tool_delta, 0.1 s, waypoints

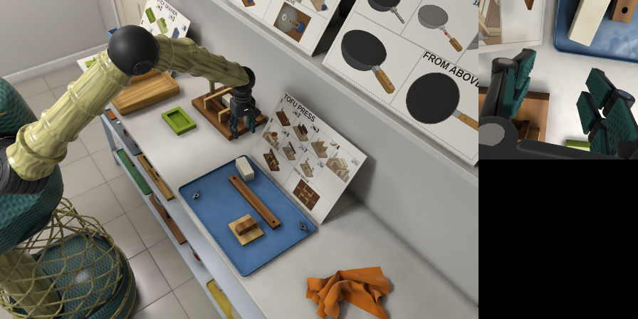R 7 1030 1112, 0 100 0, -90 0 -45, 60. Base. Camera 1187, 0 73 68, 100 1 0

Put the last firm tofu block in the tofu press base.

R555519540500500499500 B500500499
